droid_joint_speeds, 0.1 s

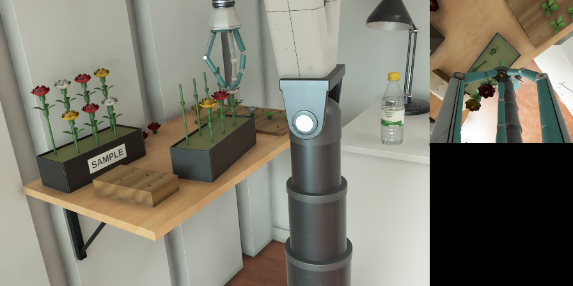R joints 81 81 -86 132 -94 87 42, 308 -283 201, 1 0 -100, -99 -16 -1, 27, tips 0 -18 199, 18 11 199, -18 10 200. Torso joints 502. Base. Camera -235 845 498, 45 -82 -35, -89 -44 -10

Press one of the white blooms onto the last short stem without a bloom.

[0.15, 0.01, 0.01, 0.04, 0.12, 0.10, 0.02, 0.93, 0.000, 0.000, 0.000, 0.000, 0.000, 0.000, 0.000, 0.000, 0.000, 0.000, 0.000, 0.000, 0.00]
